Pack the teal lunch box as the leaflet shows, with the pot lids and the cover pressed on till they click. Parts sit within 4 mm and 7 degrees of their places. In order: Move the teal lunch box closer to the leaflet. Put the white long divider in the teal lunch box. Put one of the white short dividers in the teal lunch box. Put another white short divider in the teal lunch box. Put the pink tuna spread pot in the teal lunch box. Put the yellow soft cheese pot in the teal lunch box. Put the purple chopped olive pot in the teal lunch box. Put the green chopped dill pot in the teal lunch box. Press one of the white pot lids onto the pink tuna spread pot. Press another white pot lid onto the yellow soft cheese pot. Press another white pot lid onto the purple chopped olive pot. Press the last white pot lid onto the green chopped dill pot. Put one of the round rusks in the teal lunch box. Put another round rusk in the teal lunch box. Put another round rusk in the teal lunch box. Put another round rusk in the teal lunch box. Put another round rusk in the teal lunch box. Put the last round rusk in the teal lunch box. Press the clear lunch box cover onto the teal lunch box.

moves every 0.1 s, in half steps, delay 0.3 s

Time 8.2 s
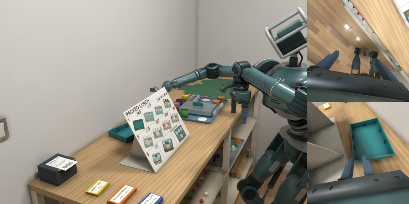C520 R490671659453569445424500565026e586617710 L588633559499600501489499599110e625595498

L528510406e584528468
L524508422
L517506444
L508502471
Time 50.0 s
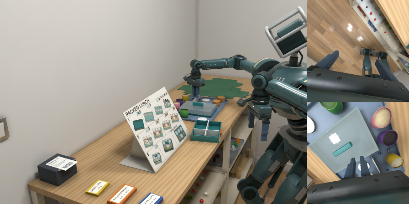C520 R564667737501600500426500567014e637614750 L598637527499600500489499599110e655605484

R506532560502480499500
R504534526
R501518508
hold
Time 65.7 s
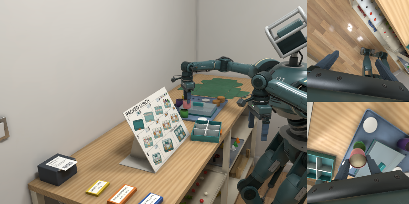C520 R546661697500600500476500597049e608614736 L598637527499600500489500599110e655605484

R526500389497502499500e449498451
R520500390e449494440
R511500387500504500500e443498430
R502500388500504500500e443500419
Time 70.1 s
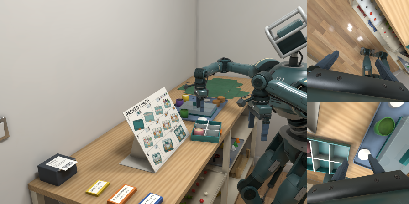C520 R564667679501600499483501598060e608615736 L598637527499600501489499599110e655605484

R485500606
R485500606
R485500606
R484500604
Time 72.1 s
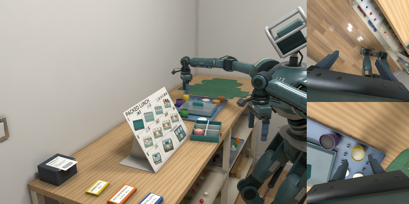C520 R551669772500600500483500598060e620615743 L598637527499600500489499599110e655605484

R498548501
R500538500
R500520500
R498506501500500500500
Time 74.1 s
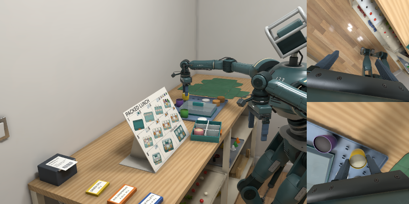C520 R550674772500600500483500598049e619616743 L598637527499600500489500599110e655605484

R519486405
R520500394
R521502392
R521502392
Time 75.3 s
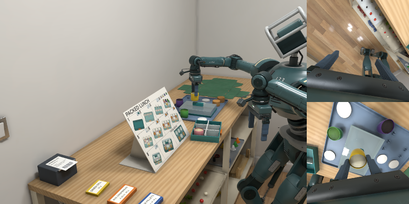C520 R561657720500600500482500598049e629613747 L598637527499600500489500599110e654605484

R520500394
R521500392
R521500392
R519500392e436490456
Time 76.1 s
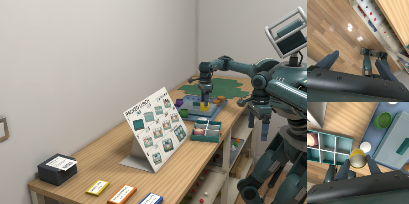C520 R570657674501600500483500598049e607612735 L598637527499600500489500599110e654606484

R520508400
R514524430498500501500
R507538463
R502528489
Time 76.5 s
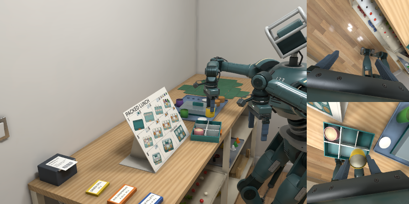C520 R575658648501600500483500598049e592610720 L598637527499600500489500599110e654606484

hold
hold
hold
R500518500
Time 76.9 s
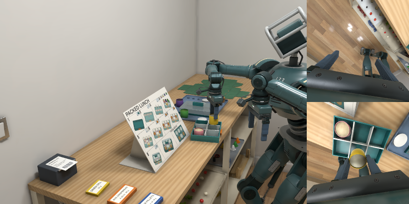C520 R577663638500600499483501599049e587613712 L598637528499600500489500599110e654606484

R500536500499500498500
R503548501
R503550501
R503542501500500500500e501510502
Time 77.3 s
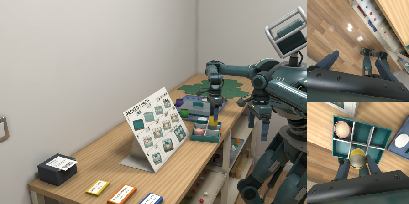C520 R577665638500600499483501599049e587614712 L598637527499600500489499599110e654606484

R500530500e499506498 Le500498500
R499520498
R500516500
hold
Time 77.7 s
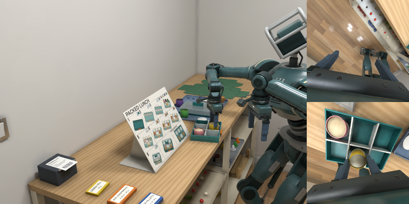C520 R578675638501600499483501599049e587618712 L598637527499600500489499599110e654606484

R500502500
hold
hold
R500502500500500500511
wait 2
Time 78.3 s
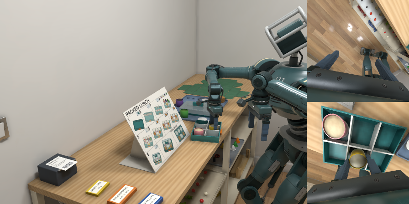C520 R577678638501600499483501599049e587620712 L598637527499600500489499599110e655605484

hold
R500492500
R500480500
R497462510
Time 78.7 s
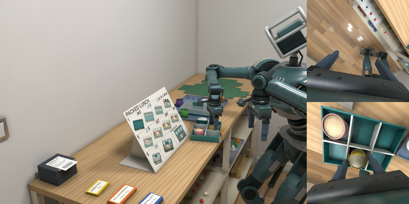C520 R577679638501600499483501599060e587620712 L598637527499600500489499599110e654606484

R490440525
R483444551
R473470581
R466494601502500499500
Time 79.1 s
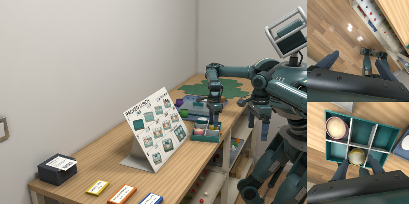C520 R577673639501600499483501599060e588618713 L598637527499600500489499599110e654605484

R463500606
R464502603
R465500605
R467500605502500499500
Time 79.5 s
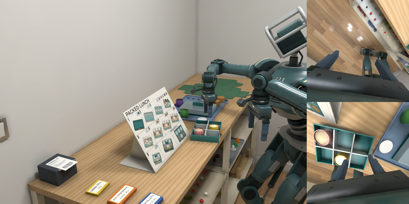C520 R572667654501600499483501599060e596615725 L598637527499600500489499599110e655606484

R466500603
R464500603
R464500603
R467500605e531494520
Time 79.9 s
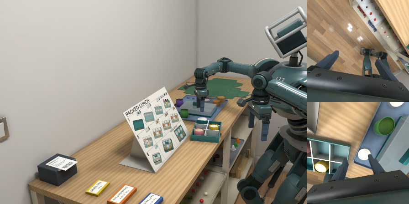C520 R563667679501600499483501598060e608615736 L598637527499600501489499599110e655606484

R467500605e525494514
R464500603e519498510
R466502603e511500507
R466500603e503498501
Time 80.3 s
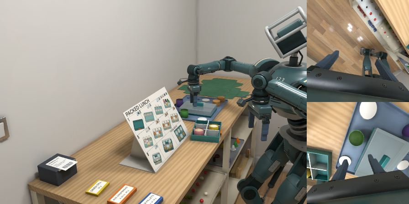C520 R556667702501600499483501599060e617615742 L598637527499600500489499599110e655605484

R466500603502500499500e495500498
R466500603e487500494
R466500601e481498490
R468504589
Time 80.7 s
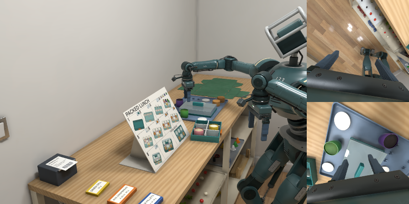C520 R549667721501600499483501599060e620614743 L598636527499600500489499599110e654605484

R476512567
R485514540
R494508517
hold
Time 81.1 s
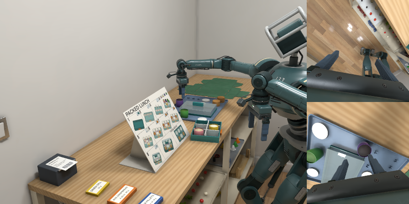C520 R541668744501600499483501599060e616614741 L598636527499600500489499599110e655605484

hold
hold
hold
R493516503
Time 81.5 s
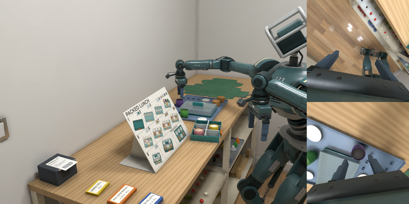C520 R540669748501600500483500598060e614615740 L598637527499600500489499599110e655605484

R489530506
R491534504
R498530501
R500524500
R500520500
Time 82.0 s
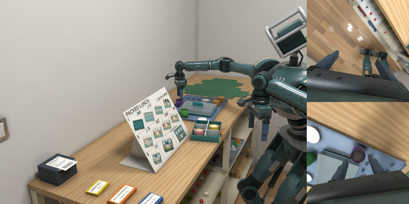C520 R539672748500600500483500599060e612616739 L598637527499600500489499599110e655605484

R500512500
R500504500
hold
R500500500500500500485
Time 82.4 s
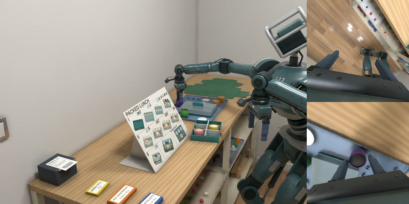C520 R538678749500600500483500599060e612617739 L598637527499600500489499599110e655605484

hold
hold
hold
hold
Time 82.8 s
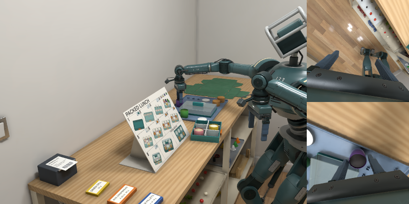C520 R538678749500600500483500599055e612618739 L598637527499600500489499599110e655605484

R500500500500500500495
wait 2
R500486500
R500470500
R500450500
R501436497
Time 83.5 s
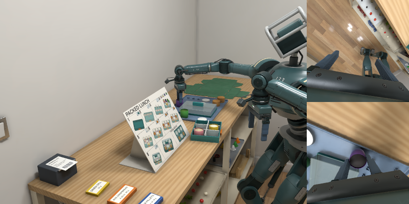C520 R538678749500600500483500599049e612618739 L598637527499600500489499599110e655605484

R501422487
R506420470500498500500
R511446438500496500500
R517480410500496500500
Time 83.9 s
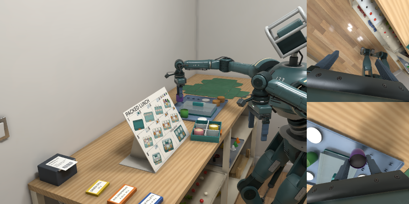C520 R538669748500600500483500599049e612615739 L598637527499600500489500599110e655605484

R521498398499494498500
R520500396497494499500
R520500394498494501500e497496497
R522502393498494501500e492492495
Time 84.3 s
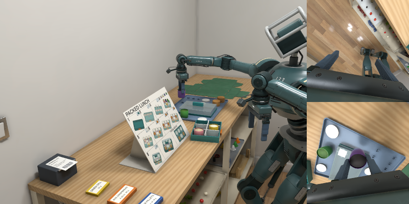C520 R541657733500600501480499598049e615612740 L598637527499600500489500599110e655605484

R522500393498494501500
R520500394497494499500
R520502396499494498500
R520502396500494500500
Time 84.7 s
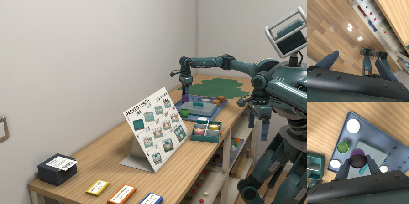C520 R546657711500600500476500597049e614612740 L598637527499600500489500599110e654606484

R520500396498494501500
R520498394497494499500
R520498396499494498500
R522500393500494500500e453490454
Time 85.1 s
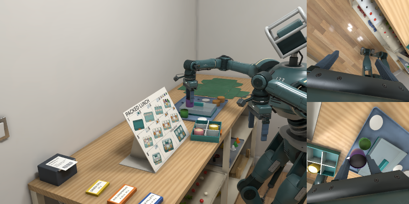C520 R551658688500600500471500596049e609612736 L598637527499600500489500599110e654606484

R522500393498494501500
R520500396498494501500
R520504396498494501500
R519510403500494500500
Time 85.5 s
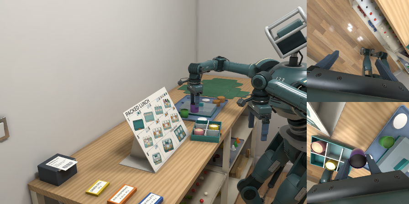C520 R555658669501600500468501595049e599611728 L598636527499600500489500599110e654606484

R514526435
R508540469498498501500
R503530490
hold
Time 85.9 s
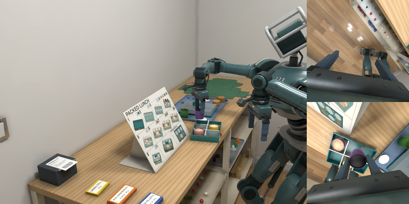C520 R560659645501600500463501593049e589611715 L598637527499600500489500599110e654605484

hold
hold
R499516503
R498534501501500497500
R499548498
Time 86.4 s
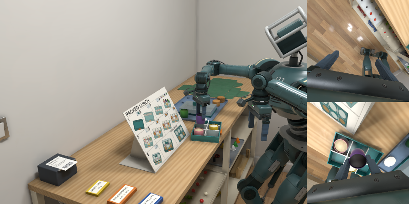C520 R560664642501600499463501593049e587613712 L598637527499600500489499599110e654605484

R499548498
R500540500
R500526500
R500520500
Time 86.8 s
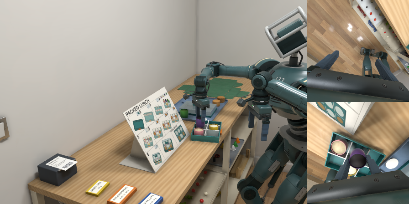C520 R560670642502600499463501593049e587616712 L598637527499600500489499599110e654605484

R500516500
R500510500
hold
hold
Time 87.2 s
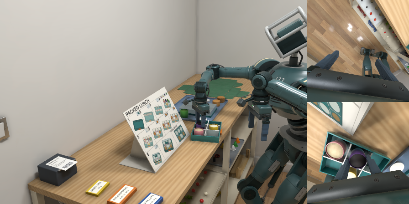C520 R560677642502600499463501593049e587619712 L598637527499600500489499599110e654605484

R500500500500500500511
hold
hold
hold
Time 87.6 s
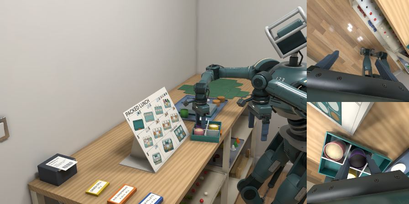C520 R560678642502600499463501593049e587620712 L598637527499600500489499599110e654605484

R500494500
R500480500
R506468515
R515462546
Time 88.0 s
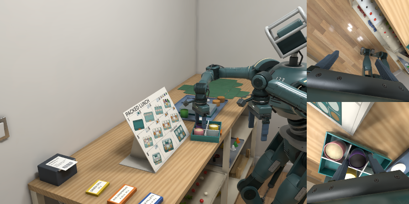C520 R560678642502600499463501593060e587620712 L598637527499600500489499599110e654605484

R516468577500502500500e541478563
R512482598500504500500
R497494604500504500500
R478498605
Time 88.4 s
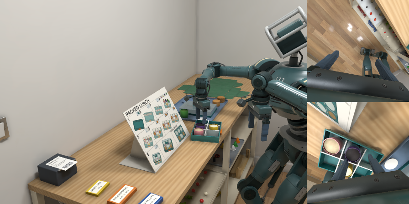C520 R561673647502600499463501593060e589617716 L598637527499600501489499599110e654605484

R459498601502502499500
R450498598
R446498593503502501500
R441496593503504501500
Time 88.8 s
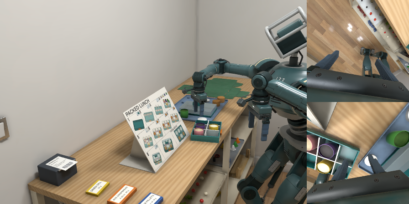C520 R559670671501600499465501594060e602615731 L598637527499600501489499599110e654606484

R446496583
R457498566
R473498542
R487498518
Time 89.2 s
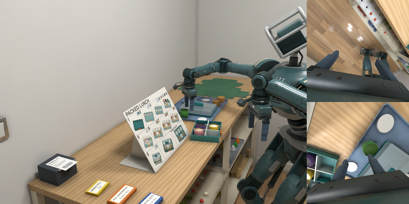C520 R547669691501600500467500594060e607615735 L598637527499600500489499599110e655606484

hold
hold
hold
hold
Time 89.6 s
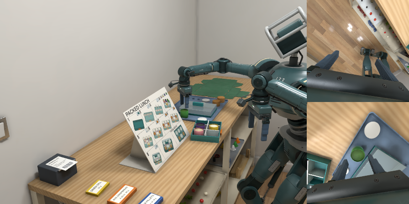C520 R542669698501600500467500594060e607615735 L598637527499600500489499599110e654606484

hold
R502502499
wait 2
R500500500
hold
R500502500
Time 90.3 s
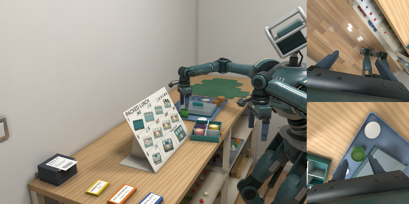C520 R542669698500600500467500594060e607615735 L598637527499600500489499599110e654606484

R500520500e497498499
R498540501
R498544501
R500538500
R500522500
R500506500
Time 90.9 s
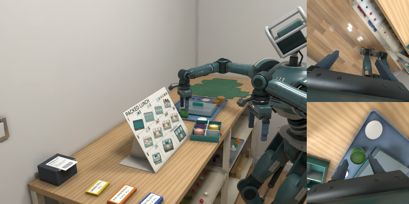C520 R542675698501600500467500594060e607616735 L598637527499600500489499599110e655605484

hold
R500500500500500500484
R500500500
hold
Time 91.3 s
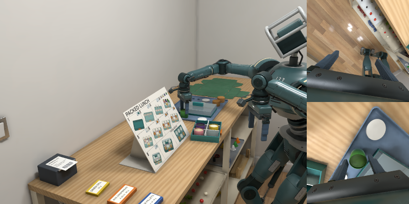C520 R542679698500600500467500594060e607617735 L598637527499600500489499599110e655605484

hold
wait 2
R500486500
R500470500
R500450500
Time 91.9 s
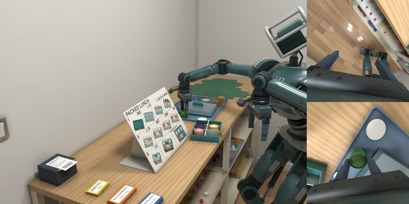C520 R542678698500600500467500594049e607617735 L598637527499600500489499599110e655605484

R502436495
R512436476
R525444452
R537464428
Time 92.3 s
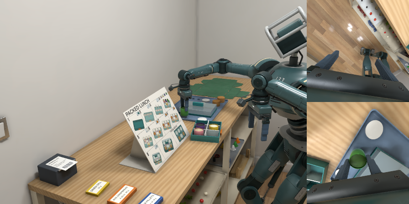C520 R542674698500600500467500594049e607616735 L598637527499600500489499599110e655605484

R546488414
R551498408497502499500
R549500409e477494479
R548500407e470492473
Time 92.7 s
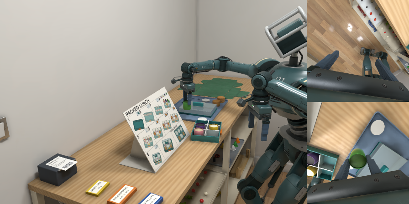C520 R547661689500600500467500594049e606613734 L598637527499600500489500599110e655605484

R548502411e470496471
R538512432e476502477
R525518454
R510514477
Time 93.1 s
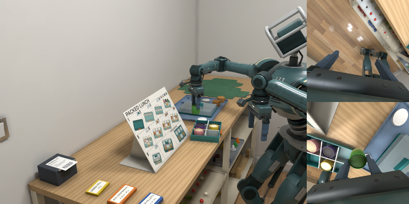C520 R557661672501600500468500595049e601612730 L598636527499600500489500599110e654605484

R503506492498498501500
hold
hold
hold
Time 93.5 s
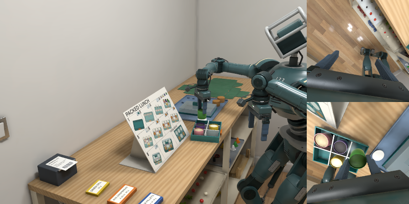C520 R564664658501600500468501595049e597612725 L598637527499600500489499599110e654606484

hold
hold
R498498501
hold
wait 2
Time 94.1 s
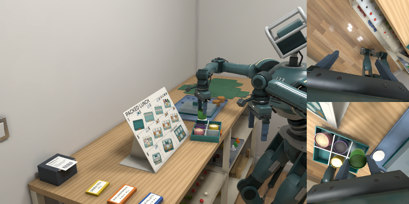C520 R564664658501600499467501594049e597613726 L598637527499600500489499599110e654606484

R500518500
R500536500
R502548499
R502550499
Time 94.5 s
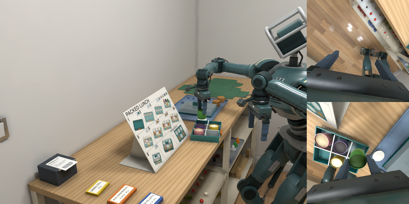C520 R564664658501600499467501594049e597613726 L598637527499600500489499599110e654606484

R501540497
R500528500
R500522500
R500518500
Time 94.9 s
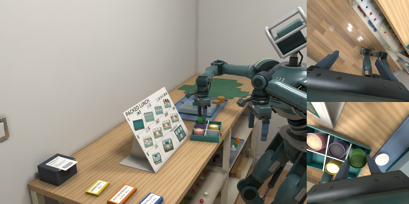C520 R564673658501600499467501594049e597616726 L598637527499600500489499599110e654606484

hold
R500502500
hold
hold
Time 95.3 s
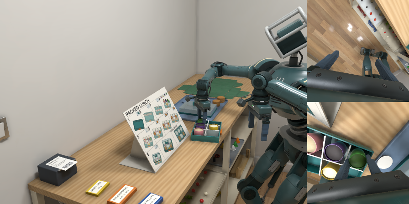C520 R564678658501600499467501595049e597619726 L598637527499600500489499599110e654606484

R500502500501500497511
hold
R500500500500500500500
hold
R500494500
R500480500
